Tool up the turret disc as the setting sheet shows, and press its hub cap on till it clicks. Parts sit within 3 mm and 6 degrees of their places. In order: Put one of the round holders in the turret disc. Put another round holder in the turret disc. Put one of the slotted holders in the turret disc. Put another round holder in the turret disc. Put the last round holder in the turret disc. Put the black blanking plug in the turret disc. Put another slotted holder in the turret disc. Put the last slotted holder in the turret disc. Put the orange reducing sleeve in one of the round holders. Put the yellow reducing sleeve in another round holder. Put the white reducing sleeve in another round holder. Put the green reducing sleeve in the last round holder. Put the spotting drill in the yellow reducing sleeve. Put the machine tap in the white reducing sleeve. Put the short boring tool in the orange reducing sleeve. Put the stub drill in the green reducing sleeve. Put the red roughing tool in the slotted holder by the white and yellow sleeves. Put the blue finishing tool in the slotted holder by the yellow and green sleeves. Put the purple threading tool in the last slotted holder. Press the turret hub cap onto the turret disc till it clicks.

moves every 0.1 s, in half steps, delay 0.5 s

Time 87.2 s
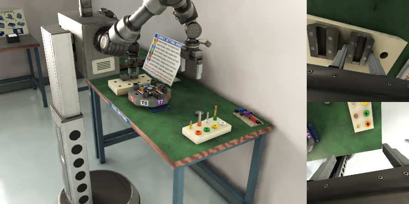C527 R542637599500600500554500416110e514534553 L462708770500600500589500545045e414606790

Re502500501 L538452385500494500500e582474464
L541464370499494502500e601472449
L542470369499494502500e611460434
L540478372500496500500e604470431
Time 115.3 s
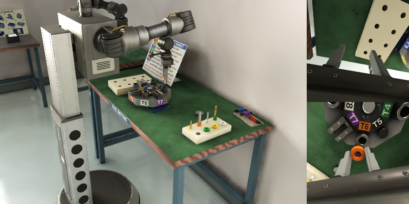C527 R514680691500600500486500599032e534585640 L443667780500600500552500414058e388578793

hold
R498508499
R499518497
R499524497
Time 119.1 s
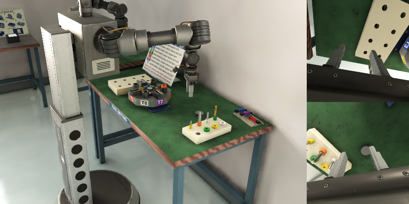C527 R552685639500600501486499599053e548585586 L443667780500600500552500414058e387578793

R562552413
R543560439e497546480
R525558466
R509546487
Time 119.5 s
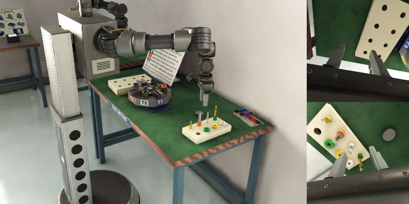C527 R567688619500600501486499599053e547588572 L443667780500600500552500414058e388578793

R504524497
R499510502
hold
hold
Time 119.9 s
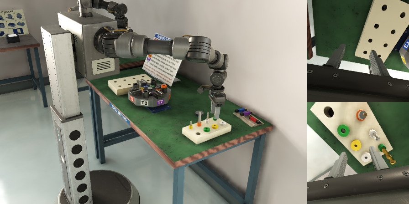C527 R578699603500600501486499599053e545595563 L443667780500600500552500414058e387578793

hold
R500512500
R502526501
R500540500
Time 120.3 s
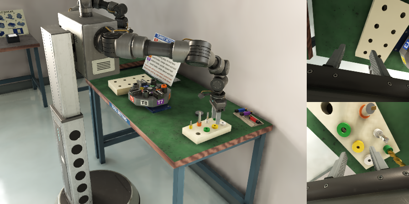C527 R579703602500600500486500599053e545600564 L443667780500600500552500414058e387578793

R501542503
R500534500
R499522502
R500510500
hold
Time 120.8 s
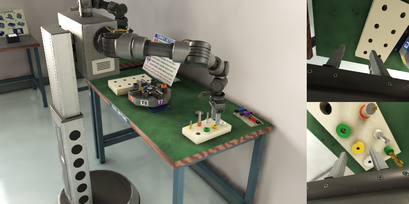C527 R579706602500600500486500599053e545601564 L443667780500600500552500414058e388578793

hold
R498500499500500500460
R498500499500500500460
R500500500500500500460
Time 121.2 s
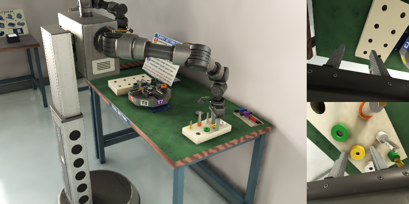C527 R579713603500600500486500599053e546605567 L443667780500600500552500414058e388578793

hold
R500500500500500500461
hold
hold
hold
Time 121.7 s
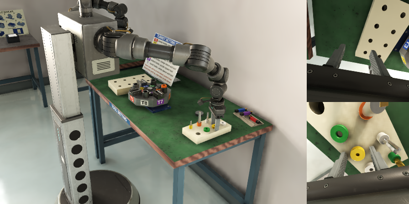C527 R579713603500600500486500599046e546606567 L443667780500600500552500414058e388578793

R500482500
R500462500
R499434502
R493412505
R479390518
R461378536e492432480
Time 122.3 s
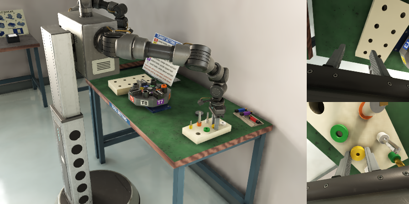C527 R579713603500600500486500599032e546606567 L443667780500600500552500414058e388578793

R438384558e496436495
R417402576e501444516
R402428591e507458538
R395446601e511454565
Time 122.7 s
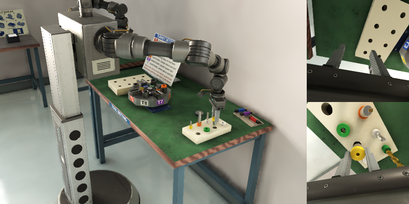C527 R578699603500600500486500599032e545599563 L443667780500600500552500414058e388578793

R388464606e514456584
R386476605e513464600
R385486607e512478610
R386494605e507488624
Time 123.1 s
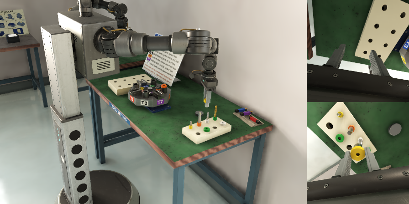C527 R565678615501600501486500599032e544587562 L443667780500600500552500414058e388578793

R385502607e501494636
R385506607e490498644
R385508607
R383506606
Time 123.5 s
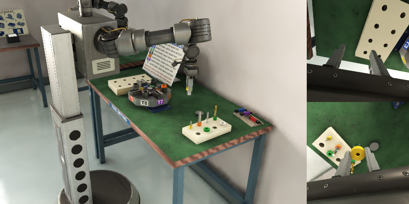C527 R541671638501600500486500599032e547578582 L443667780500600500552500414058e388578793

R386506605
R386508605
R389508604e429510639
R387508603e419508632
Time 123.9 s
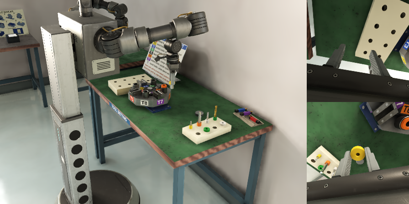C527 R521672656500600500486500599032e546578603 L443667780500600500552500414058e388578793

R390510602e412510621
R392514597e409518608
R409524583e418526588
R431530563e434530565
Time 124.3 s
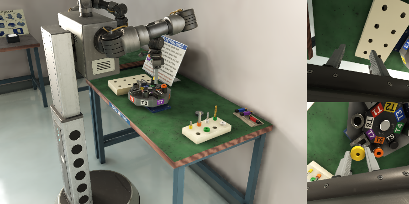C527 R498674677500600500486500599032e538580633 L443667780500600500552500414058e388578793

R461532536e460528538
R485528515
R499518502
hold
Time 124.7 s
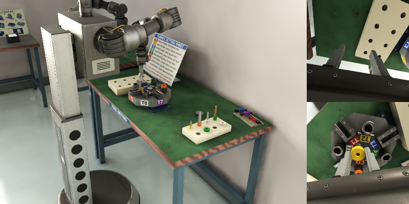C527 R476676697500600500486500599032e520582658 L443667780500600500552500414058e388578793

hold
hold
R502508501
R504518500
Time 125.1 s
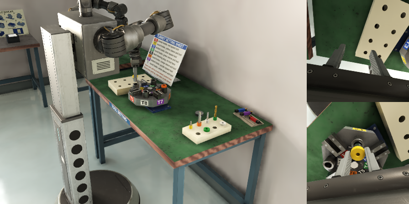C527 R469682704500600500486500599032e510588667 L443667780500600500552500414058e388578793

R503522499
R503520499
R500522500
R498524499
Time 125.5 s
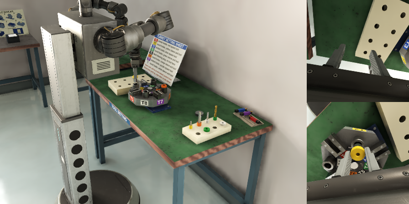C527 R469683704500600500486500599032e511588667 L443667780500600500552500414058e388578793

R498526499
R501526498
R501520498
R501512498
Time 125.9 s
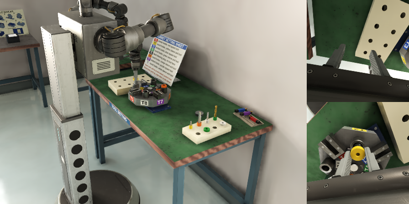C527 R470687704500600500486500599032e511591667 L443667780500600500552500414058e388578793

R500504500
hold
hold
hold
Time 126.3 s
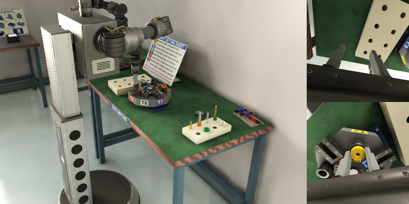C527 R469693704500600500486500599032e510595668 L443667780500600500552500414058e388578793

R501500498500500500514
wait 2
R500500500
R500492500
R501476498
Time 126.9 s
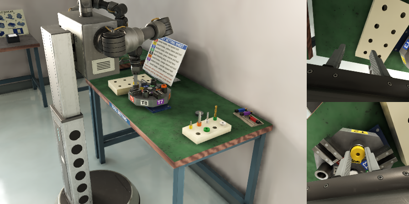C527 R469694704500600500486500599032e510597668 L443667780500600500552500414058e388578793

R520460483500502500507
R550448461500506500500
R581450436500508500500e576452429
R603460421500510500500e586458410
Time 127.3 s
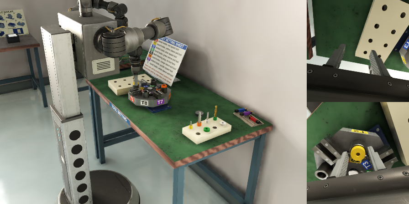C527 R470694704500600500486500599046e510597668 L443667780500600500552500414058e388578793

R615472411500510500500e587466395
R617478408500512500500
R618480409500514500500
R617482408499514502500
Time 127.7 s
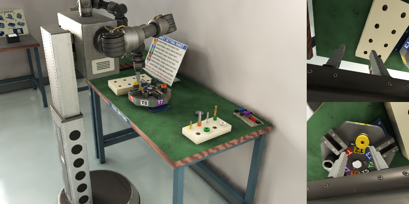C527 R476686699500600500489500599053e515592664 L443667780500600500552500414058e388578793

R617482408498514499500
R617482408498516499500e542478369
R616482409500516500500e530478371
R617482410500516500500
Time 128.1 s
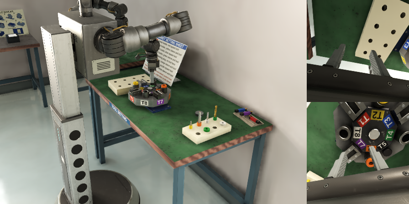C527 R498680682500600501496499600053e532584644 L443667780500600500552500414058e388578793

R616484409498516499500
R617488406498516499500
R618492409500516500500
R618496409500514500500e497502412
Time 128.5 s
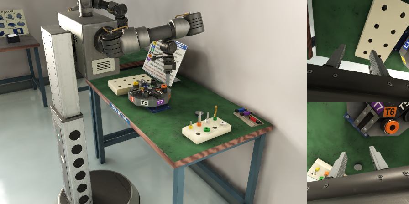C527 R522676664500600501507499600053e544581617 L443667780500600500552500414058e387578793

R618504409498514499500e494504429
R616512409498514499500e495510445
R615526411501512498500e496520455
R611542414501510498500e501530473
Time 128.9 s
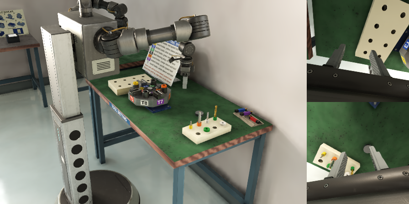C527 R545673646500600500517500599053e547579593 L443667780500600500552500414058e387578793

R603564421499510497500e506554489
R589586434498508499500e510570507
R563598454
R539598473
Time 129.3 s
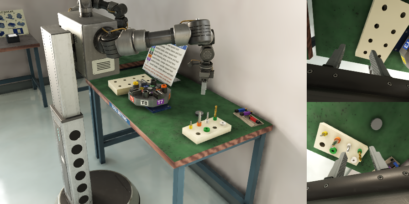C527 R568675628499600500527500596053e547581577 L443667780500600500552500414058e387578793

R518578491
R504554500
R500530504
R499512502501500498500
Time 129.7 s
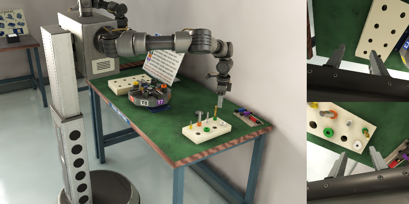C527 R588688612499600500533500595053e547590574 L443667780500600500552500414058e388578793

hold
hold
R499500502
hold
